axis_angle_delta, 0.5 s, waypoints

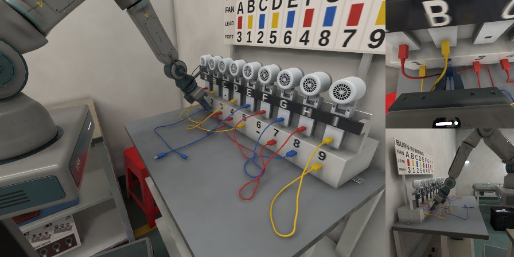R 612 286 851, 58 10 -81, 16 -99 -1, 15. Camera 310 -468 1173, 26 85 -46, 94 -32 -7

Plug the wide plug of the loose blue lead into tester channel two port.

position: 1.5 0.2 0.0; rotation: 0.11 -0.92 -0.39 0.1; gripper: 0.0
